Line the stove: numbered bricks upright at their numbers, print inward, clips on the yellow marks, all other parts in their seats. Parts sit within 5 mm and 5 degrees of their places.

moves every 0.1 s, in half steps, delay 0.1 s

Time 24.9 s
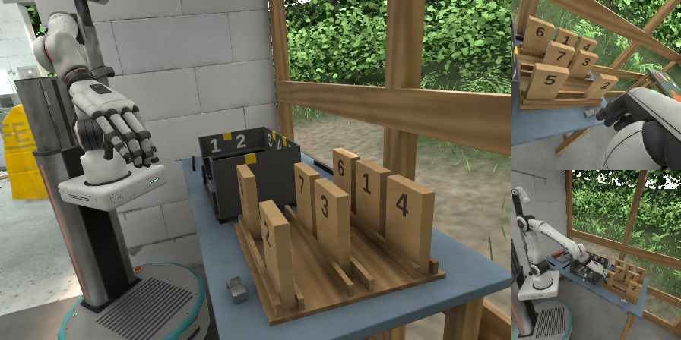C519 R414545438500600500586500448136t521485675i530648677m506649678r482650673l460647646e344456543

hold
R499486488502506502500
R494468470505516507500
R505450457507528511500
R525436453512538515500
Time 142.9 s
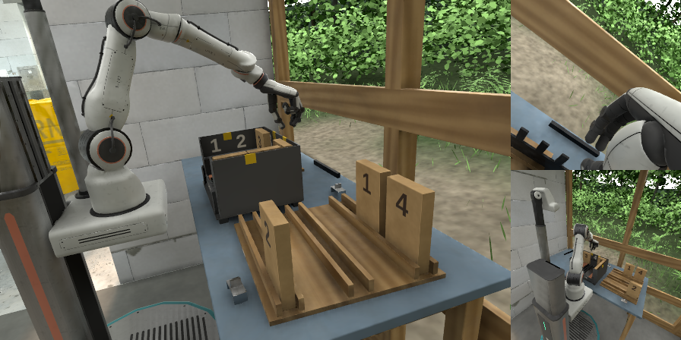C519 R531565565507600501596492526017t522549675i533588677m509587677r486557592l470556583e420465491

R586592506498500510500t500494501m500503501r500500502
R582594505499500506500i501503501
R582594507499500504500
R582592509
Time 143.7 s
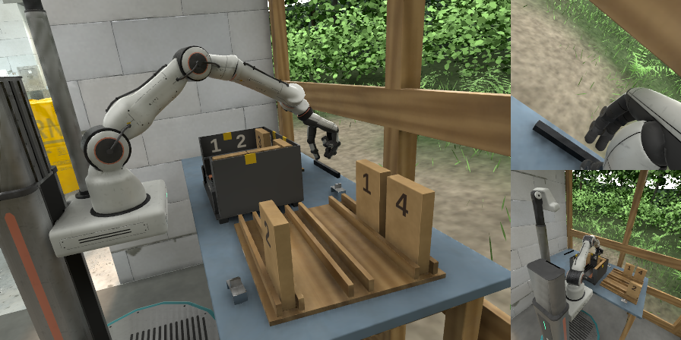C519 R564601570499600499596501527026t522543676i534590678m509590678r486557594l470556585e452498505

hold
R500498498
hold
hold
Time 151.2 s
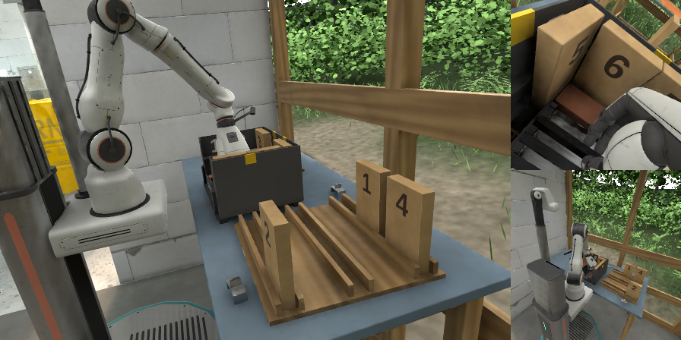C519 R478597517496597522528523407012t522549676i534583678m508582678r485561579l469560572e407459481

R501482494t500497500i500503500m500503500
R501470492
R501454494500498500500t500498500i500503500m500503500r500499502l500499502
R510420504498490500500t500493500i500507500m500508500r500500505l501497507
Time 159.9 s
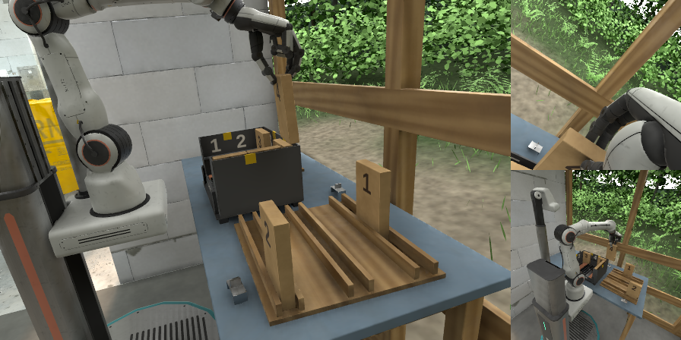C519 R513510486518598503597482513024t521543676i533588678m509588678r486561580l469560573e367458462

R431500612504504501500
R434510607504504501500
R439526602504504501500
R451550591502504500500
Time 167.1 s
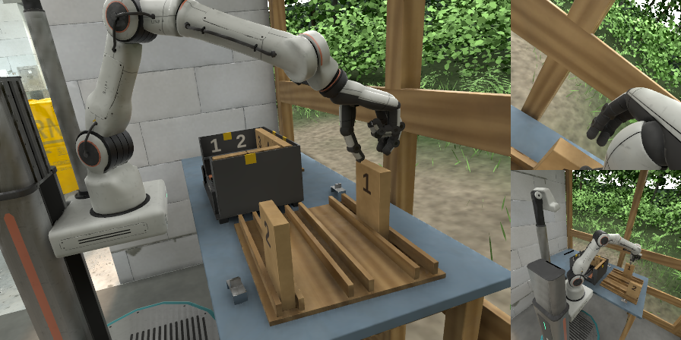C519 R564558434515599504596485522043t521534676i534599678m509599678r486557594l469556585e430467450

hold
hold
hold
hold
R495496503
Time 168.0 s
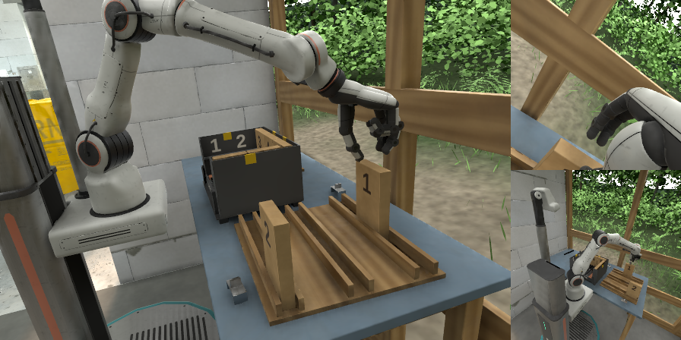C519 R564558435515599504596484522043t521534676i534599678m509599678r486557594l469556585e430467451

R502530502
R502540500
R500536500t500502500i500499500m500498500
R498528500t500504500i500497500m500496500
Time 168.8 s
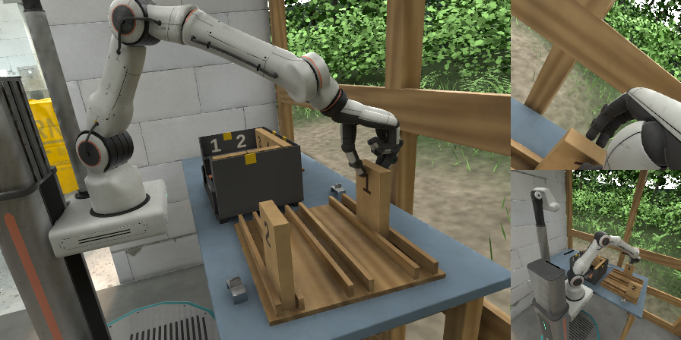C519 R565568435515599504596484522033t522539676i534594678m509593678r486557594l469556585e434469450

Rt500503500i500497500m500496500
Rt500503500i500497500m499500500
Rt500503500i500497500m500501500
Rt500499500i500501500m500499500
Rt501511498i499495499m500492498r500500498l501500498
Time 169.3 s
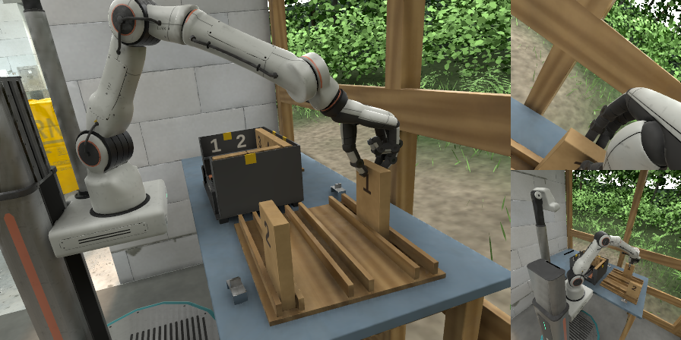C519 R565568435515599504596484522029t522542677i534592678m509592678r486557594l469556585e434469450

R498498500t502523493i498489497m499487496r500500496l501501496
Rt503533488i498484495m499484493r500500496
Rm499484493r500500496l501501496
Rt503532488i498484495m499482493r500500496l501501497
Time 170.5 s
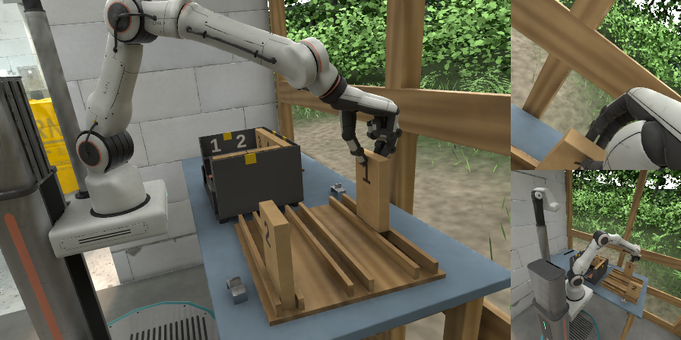C519 R563556436515599505596485522024t522544676i534590677m508589678r486559580l469559573e428466452

R427378539500482498500m500484493r499502499
R422388546500466500500
R419398552502456500500
R413406559502452500500
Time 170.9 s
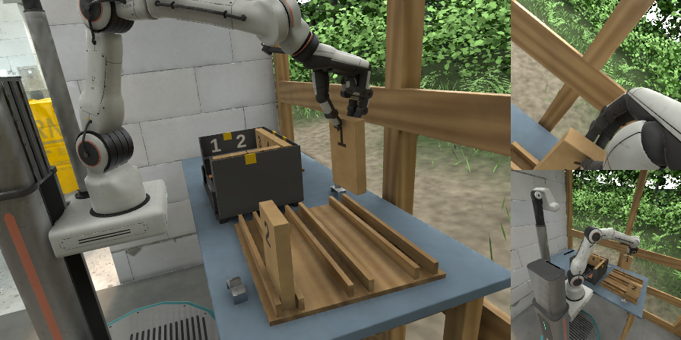C519 R547533446516598507589482542024t522544676i534590677m509589678r486561579l469559572e412459456

R410416566504448501500
R409424572504444501500
R406436578504444501500
R406444582506444501500
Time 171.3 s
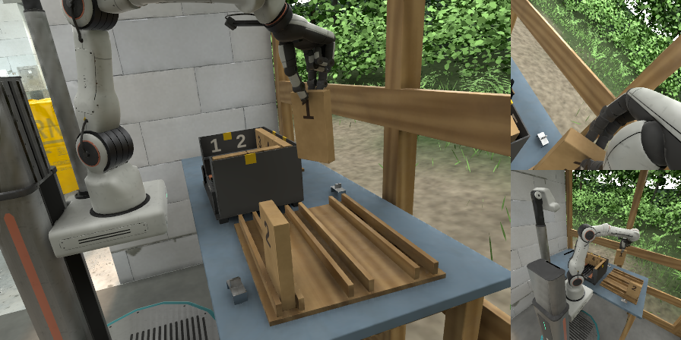C519 R527518461514598513566481573024t522544676i534590677m510589678r486561579l469559572e402456460

R405454588506442503500
R404464590506442503500
R404476594506442503500
R406486594505442505500
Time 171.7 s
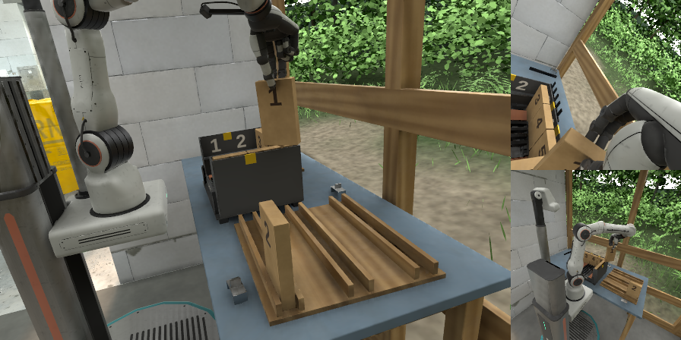C519 R506511481508598519530479593024t522544676i534590677m510589678r486561579l469559572e396455463

R409502597505444505500
R413516597507448505500
R415528600507450505500
R417538598505454505500
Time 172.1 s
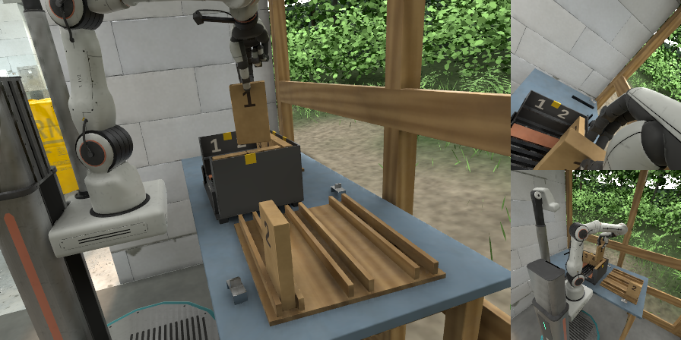C519 R487515503499598522492478597024t522544676i534590677m510589678r486561579l469559572e393455464

R422550595505466505500
R424558593505478505500
R426566591506488503500
R429570588
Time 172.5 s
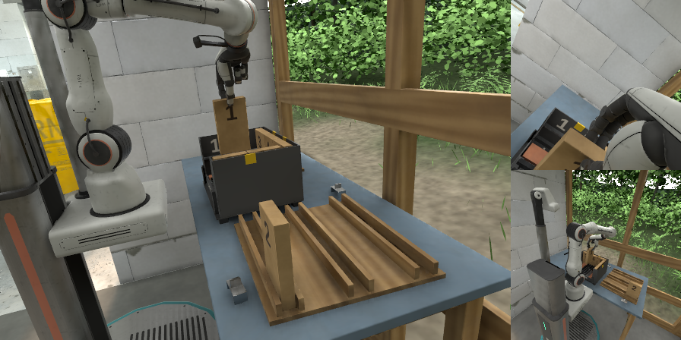C519 R471529523494597521475478594024t522544676i534590677m510589678r486561579l469559572e388455465

R432576584
R439576579
R451564563
R467544543
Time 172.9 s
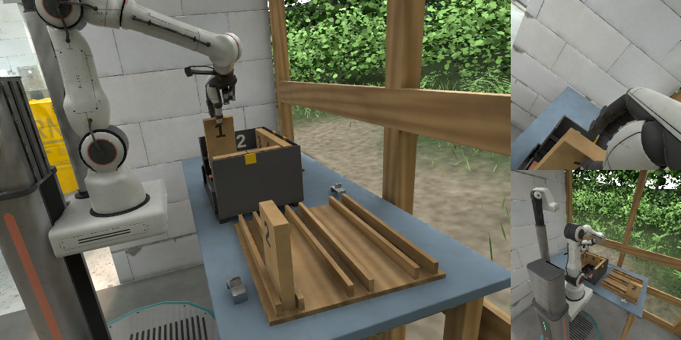C519 R458547540493597521474477594024t522544676i534590677m510589678r486561579l469559572e385455464

R482518521
hold
hold
hold
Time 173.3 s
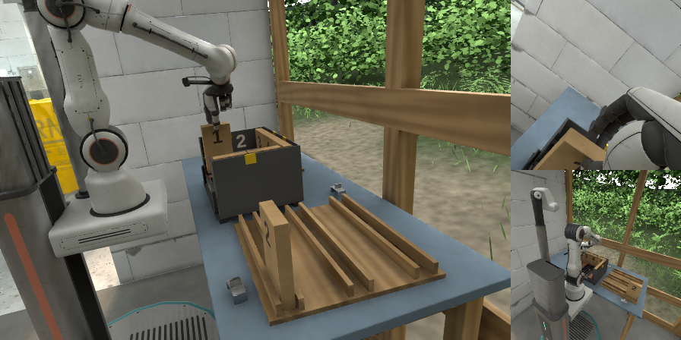C519 R456550543493597523475476594024t522544676i534590677m510589678r486561579l469559572e386455464

hold
hold
R499494496
hold
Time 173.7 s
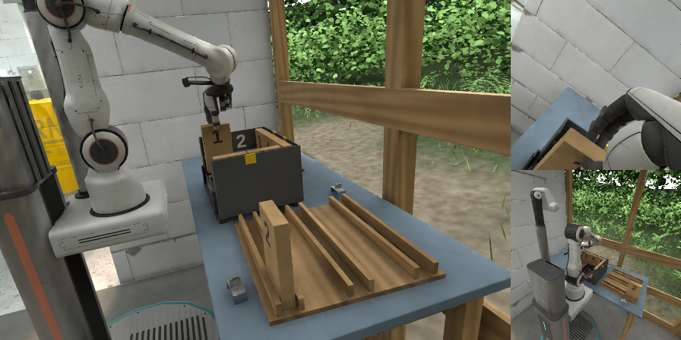C519 R456550543493597523475476594024t522544676i534590677m510589678r486561579l469559572e386455464

hold
hold
R495490521
R489490545
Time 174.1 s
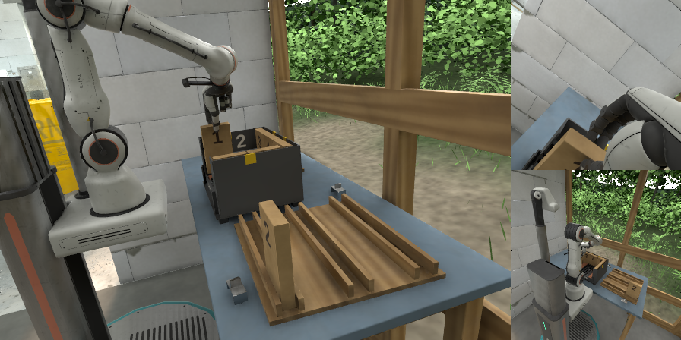C519 R456550545493597523475476594024t522544676i534590678m510590678r486561579l469559572e386455464

R486498550
R488508539
R493522519
R495530503
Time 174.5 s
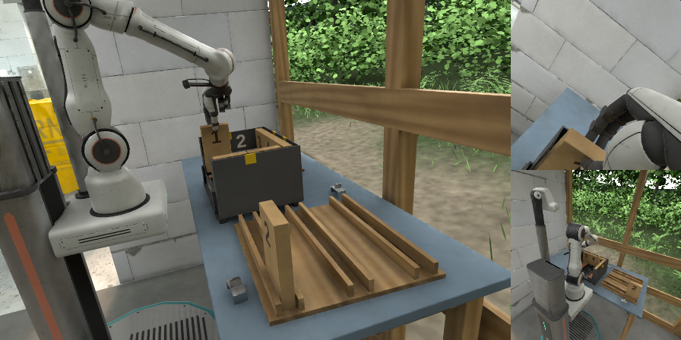C519 R453554554493597522474477594024t522544676i534590677m510589678r486561579l469559572e389455466

R498532498
R499526496
R498516500
R498508502
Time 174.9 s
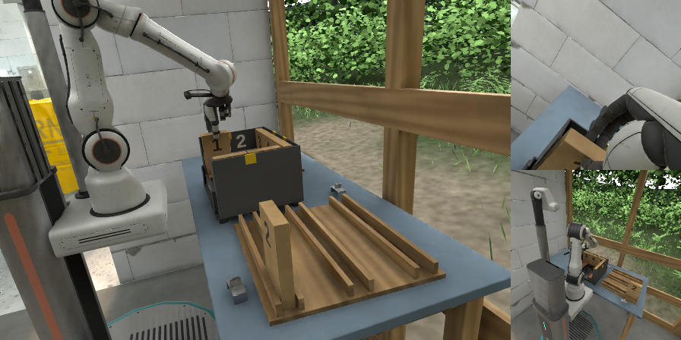C519 R453561554493597523475476594024t522544676i534590678m510590678r486561579l469559572e393455467

R498508500
R499508496
R499502496
hold
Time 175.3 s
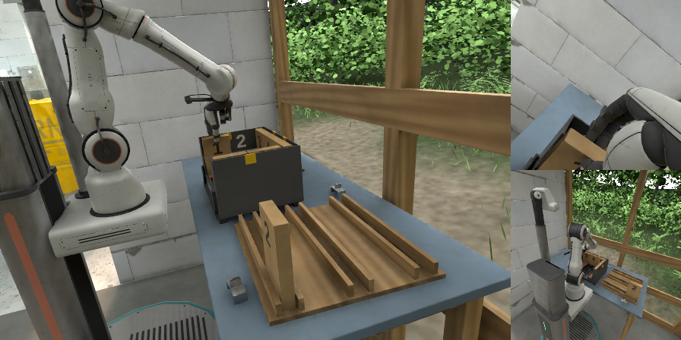C519 R453565555493597523475476594024t522544676i534590678m510589678r486561579l469559572e394455468

hold
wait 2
R501492496500500500500
R501490496
hold
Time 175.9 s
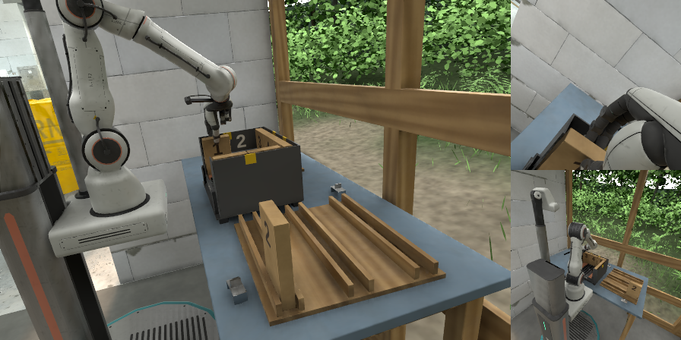C519 R453565554493597523475476594024t522544676i534590677m510590678r486561579l469559572e394455468

hold
hold
R499496496t501517495i499492498m499491497
Rt500499500i500499500m500499500
R501494496i500501500m500501500
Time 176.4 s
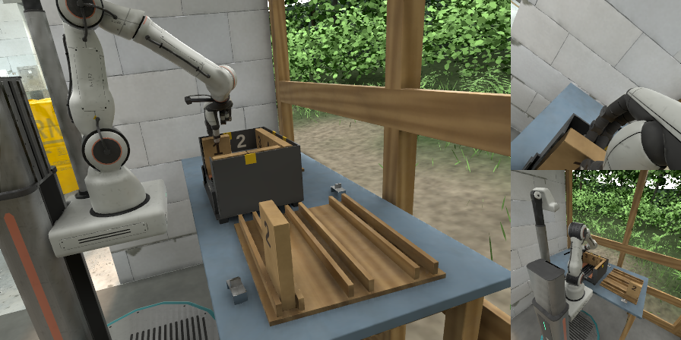C519 R453565554493597523475476594025t522544676i534590678m509590678r486561579l469559572e394455468

R501494496t500499500i500502500m500502500
R498490498t500500499i500503500m500502500
R498486500t500498500i500503500m500503500
R497482504t500496500i500504500m500504499r500498505l501498504
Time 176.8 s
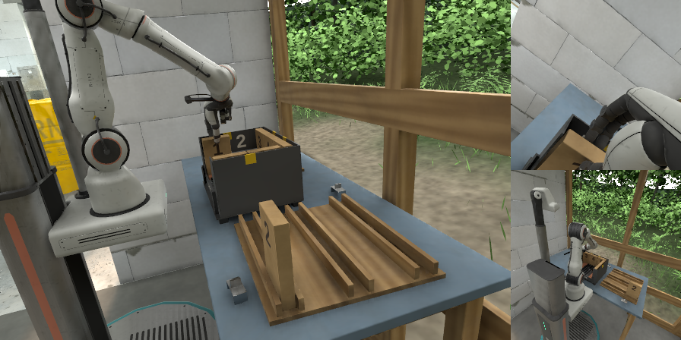C519 R453563554493597523475476594030t522541676i534593678m509592679r486561579l469559572e393455468

R497478508i500502500m500503499l500498504
R495470505r500496506l501498508
R499464492t500497500i499502500m500502500r500499507l501498506
R509466447t500497500i499503500m500503500r500499506l500500504
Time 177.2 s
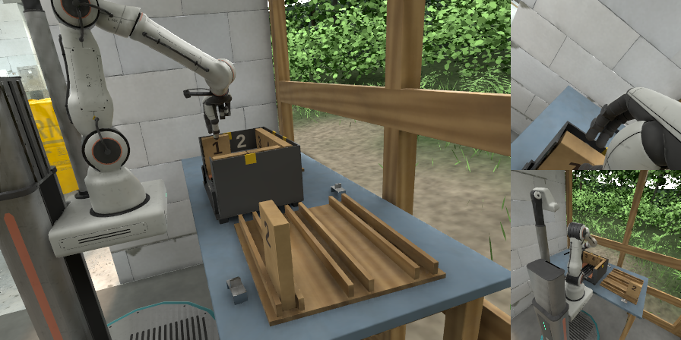C519 R453557556493597523475476594037t522538676i534595678m509596678r486557586l469557579e390455466

R518474400i500503500r500501505l500500502
R526484375r500500503l501500502
R531492369498502502500r500500503l501500502
R533498370496510501500l501500502
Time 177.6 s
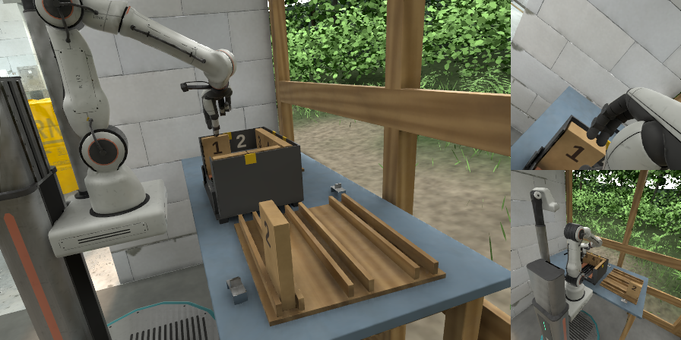C519 R457552534494597525475475593042t522535676i534599678m510599678r486557592l469556583e384455464

R533500374496520501500l500499502
R531502371494532501500
R531502369491542503500
R531502371491546503500l501500500
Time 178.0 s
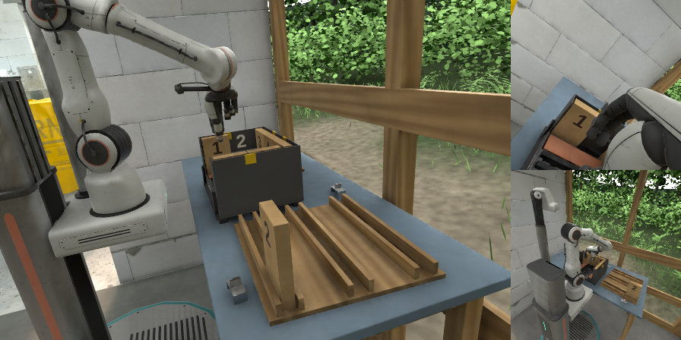C519 R464552507498597525494475597042t522535676i534599678m510599678r486557594l469555585e378456466

R531502373494548501500
R533502372492552501500
R533504372492554501500
R533504374492554501500
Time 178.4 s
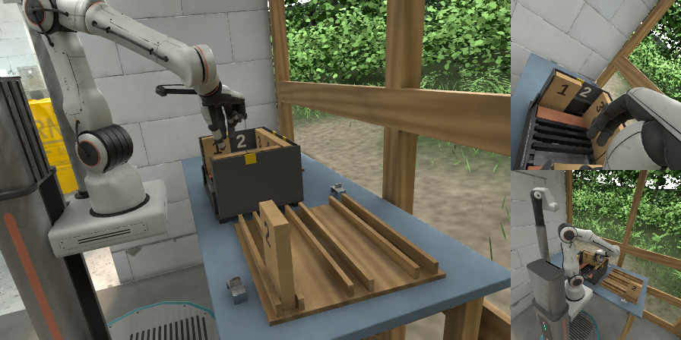C519 R472552479506597522531477592042t522535676i534599678m509599678r486557594l470555585e376456470

R533504374493556503500
R533502374493556503500
R535502374492554501500
R535504374492554501500
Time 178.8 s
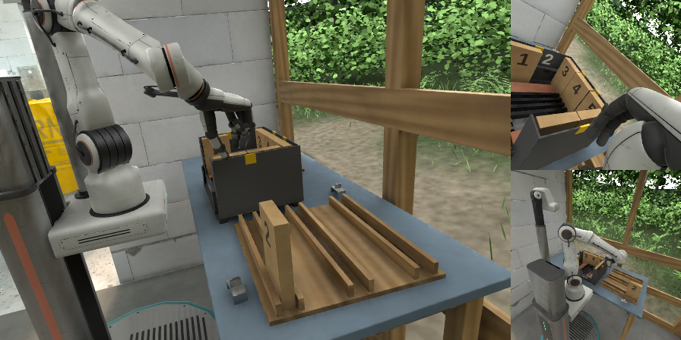C519 R479552451512598517566479573042t522535676i534599678m509599678r486557594l470555585e380456471

R535504374493554503500
R535504374494552501500
R535504374494550501500
R535504374494546501500
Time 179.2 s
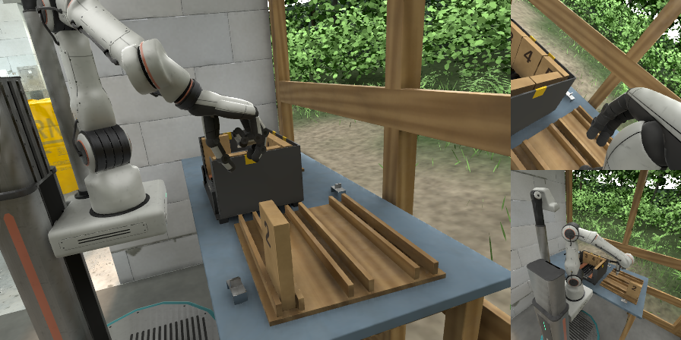C519 R487553424515598510589482542042t522535676i534599678m509599678r486557594l470555585e386455467

R537504374496538501500
R537506372496524499500
R536510378
R529514405
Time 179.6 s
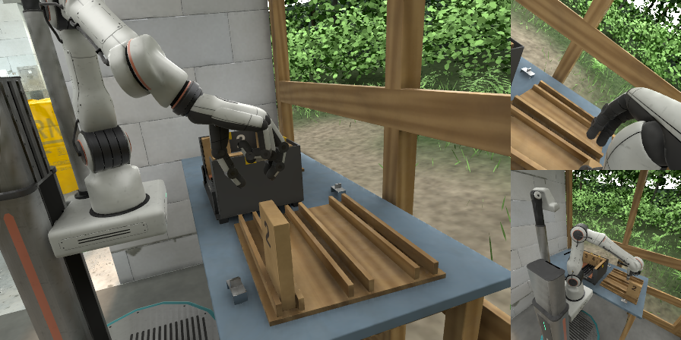C519 R494554396515599506596484521042t522535676i534599678m509599678r486557594l470555585e397456453

R520516436
R509510471
R503504492
hold
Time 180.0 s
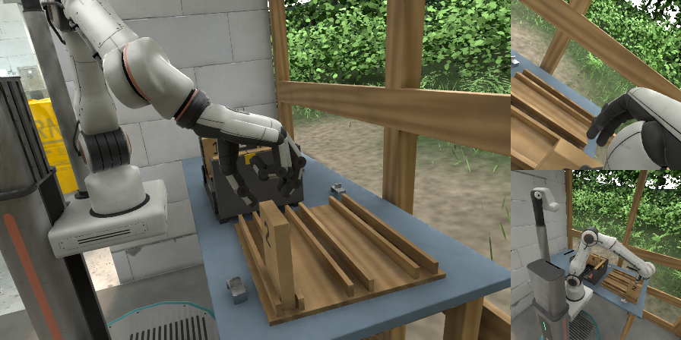C519 R498557384515599506596484521042t522535676i534599678m509599678r486557594l470555585e402458446

hold
hold
hold
R500500502
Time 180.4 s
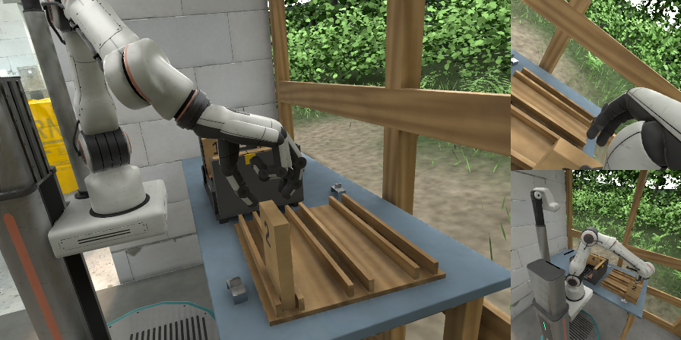C519 R498557385516599505596484521042t522535676i534599678m509599678r486557594l470555585e401458446

R499500504
hold
hold
hold
R502516502
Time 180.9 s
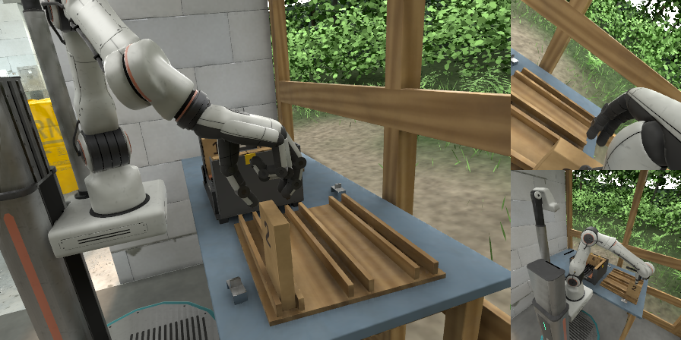C519 R498557385516599504596484521042t522535676i534599678m509599678r486557594l470555585e401458446

R504532503
R503540505500500502500
R502536502t500502500i500498500m499497500
R500528502498500500500t500504500i500496500m499495500
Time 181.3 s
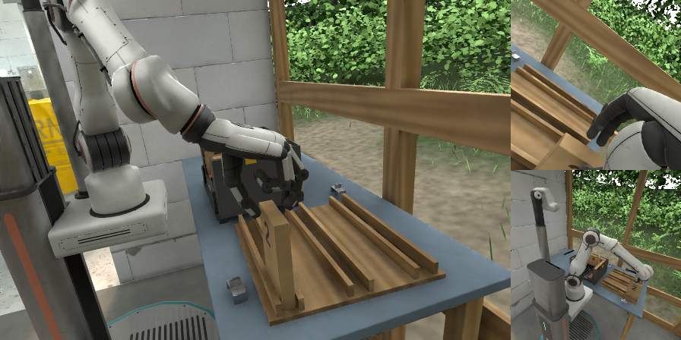C519 R499565385515599505596485521042t522535676i534598678m509598678r486557594l470555585e404459444

R498520502t500504500i500496500m500495500
R500510502t499504500i500495500m500495500
Rt499503500i500496500m500495500
Rt500503500i500495500m500500499
